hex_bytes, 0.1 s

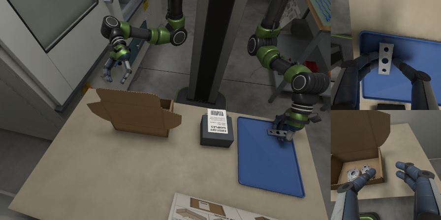R -241 516 537, -20 57 -79, -97 0 25, 44, tips 0 -31 145, 12 30 147, -12 30 147. L 452 651 329, 0 100 1, -17 1 -99, 30, tips 0 24 145, 12 -24 147, -12 -24 147. Base. Camera 1472, -4 82 58, 100 4 0

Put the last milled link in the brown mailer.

800800800800800800A64800800800800800800800800800800800800800800800E8B80080C7FB8007E47FB8007EB7FB800800800
